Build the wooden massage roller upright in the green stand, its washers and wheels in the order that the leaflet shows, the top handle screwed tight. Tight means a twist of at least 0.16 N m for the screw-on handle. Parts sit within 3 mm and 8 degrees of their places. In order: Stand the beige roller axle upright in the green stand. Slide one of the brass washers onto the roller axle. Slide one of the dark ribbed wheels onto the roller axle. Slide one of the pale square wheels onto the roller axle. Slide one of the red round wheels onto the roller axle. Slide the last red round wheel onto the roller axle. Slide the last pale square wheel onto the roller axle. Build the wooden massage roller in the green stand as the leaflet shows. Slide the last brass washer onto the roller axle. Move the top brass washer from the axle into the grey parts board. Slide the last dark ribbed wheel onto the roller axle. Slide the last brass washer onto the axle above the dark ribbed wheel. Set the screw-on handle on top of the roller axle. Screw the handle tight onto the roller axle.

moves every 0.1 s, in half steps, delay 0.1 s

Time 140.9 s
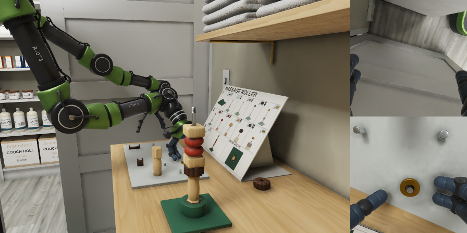C512 R508586464507600496427508568056t500465632i512539635m488537634e419535429 L466588581500600500411500454126t500575645i512426647m488426647e411501549

R570422447505506514500i500496498
R585428422502502517500i500497498
R591446402497494518500i500498499
R592466388493484517500
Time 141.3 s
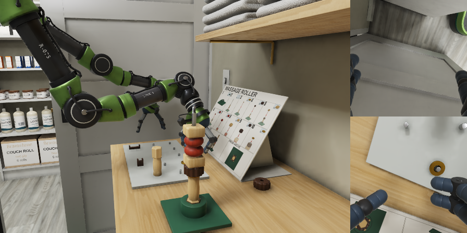C512 R520573455499600498429500571053t500465632i512535634m488535634e429531431 L466588581500600500411500454126t500575645i512426647m488426647e410501549

R592490382492472512500
R592512382493460511500
R594528391498450506500
R600538405510444503500
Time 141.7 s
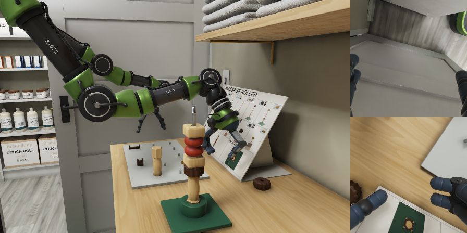C512 R537572435490599493418496557053t500465632i512534633m488535633e443526427 L466588581500600500411500454126t500575645i512426647m488426647e410501549

R603532424522444496500
R604518443532452488500
R593500461536464481500
R576486473534476480500
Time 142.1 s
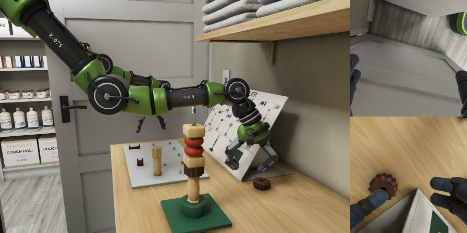C512 R555577422492600503404492528052t500465632i512534633m488535633e454519419 L466588581500600500411500454126t500575645i512426647m488426647e410501549

R552482485527486485500
R527486493515494490500
hold
hold
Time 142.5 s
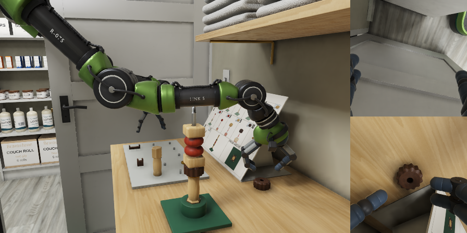C512 R564575419499599517402496519052t500465632i512534633m488535633e460514413 L466588581500600500411500454126t500575645i512426647m488426647e410501549

hold
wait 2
R495496503
hold
hold
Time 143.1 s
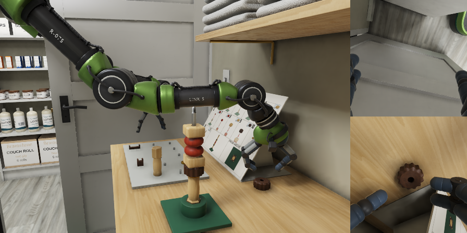C512 R564575419500598517402497519052t500465632i512534633m488535633e460514413 L466588581500600500411500454126t500575645i512426647m488426647e410501549

hold
hold
R497520505
R495542509
R494560513
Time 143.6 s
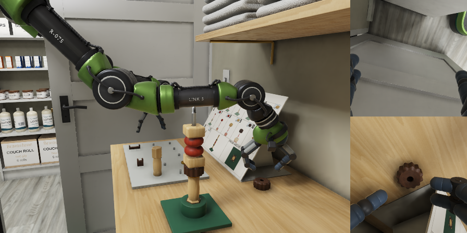C512 R564576420500598517402497519052t500465632i512534633m488535633e460514413 L466588581500600500411500454126t500575645i512426647m488426647e410501549

R494562513
R495556511
R495548509
R496528507
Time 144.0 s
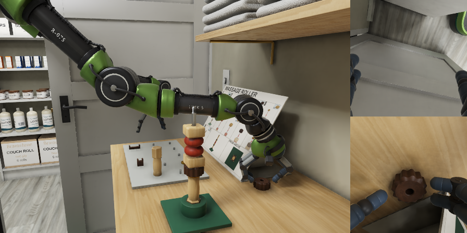C512 R564587422500598517402496519052t500465632i512534633m488535633e461513414 L466588581500600500411500454126t500575645i512426647m488426647e410501549

hold
hold
hold
R496500499t500505498i500496497m500495497
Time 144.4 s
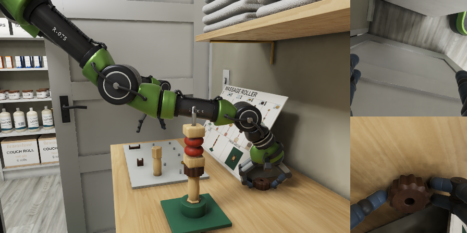C512 R564591423500598517402497519053t500465632i512534633m488535633e462512415 L466588581500600500411500454126t500575645i512426647m488426647e410501549

Ri500495497
R498500499t500505498i500495498m500495498
Rt500503499i500496499m500496499
R496498501t500501500i500495500m500499500
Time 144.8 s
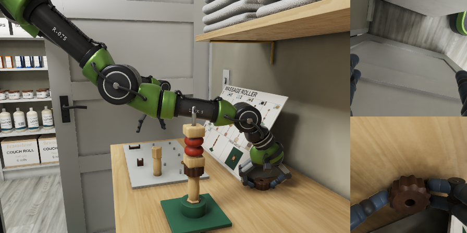C512 R564591423500598517402497519044t500469630i512530631m488530631e463511415 L466588581500600500411500454126t500575645i512426647m488426647e410501549

Ri500499500
Rt500504498i500499499m500498499
Rt500507497i500498498m500496498
Rt500507497i500496498m500495498
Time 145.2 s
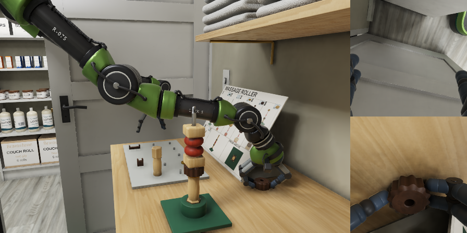C512 R564591423500598517402497519043t500469630i512529631m488530631e463511415 L466588581500600500411500454126t500575645i512426647m488426647e410501549

R498492499 L494494498
R498480499e508478500 L494482498e506478502
R498464499e508460500 L494464498e505460503
R496446501e506448502 L496446499e504448501
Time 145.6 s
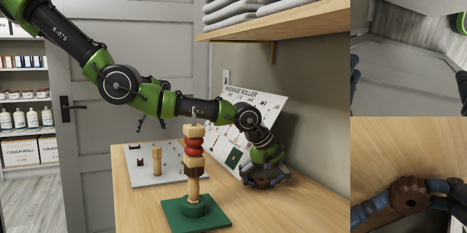C512 R564590423500598517402497519041t500471629i512529630m488529630e463511415 L466587581500600500411500454126t500575645i512426647m488426647e410501549

R496432501e502446501 L494434498e509434505
R496434501e502444501 L494434498e509432505
R496436501e506440502 L494436498e511428505
R496442499e508438500 L492440498e509432505
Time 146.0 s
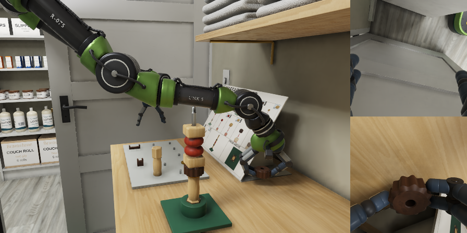C512 R564580423500598517402497519041t500471629i512529630m488529630e462503415 L466577581500600500411500454126t500575645i512426647m488426647e410492549

R498442499e508436500 L494442498e507434504
R498448499e510434501 L494448498e502442501
R498462501e512442501 L494462498e505444503
R496480501e510462501 Le507462504
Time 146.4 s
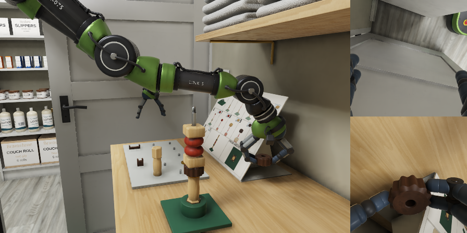C512 R564571423500598517402497519041t500471629i512529630m488529630e462493415 L466567581500600500411500454126t500575645i512426647m488426647e410483549

Re508480500 L494492498
hold
hold
hold
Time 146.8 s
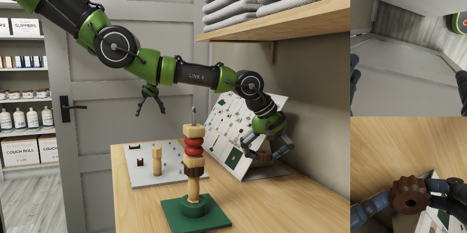C512 R564569423500598517402497519041t500471629i512529630m488529630e463489415 L466565581500600500411500454126t500575645i512426647m488426647e410479549

hold
R479498484496498501500
R463498467492500498500
R458482441493514488500
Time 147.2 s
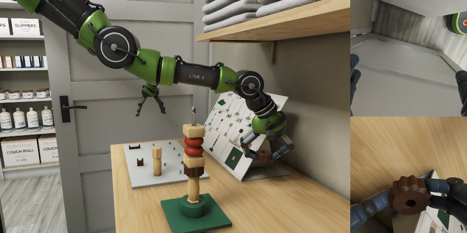C512 R563569422500599517402497518041t500471629i512529630m488529630e462490415 L466565581500600500411500454126t500575645i512426647m488426647e410479549

R461458423496530476500
R471430416504544464500
R480408420510550457500
R485388425515552452500 L494496498
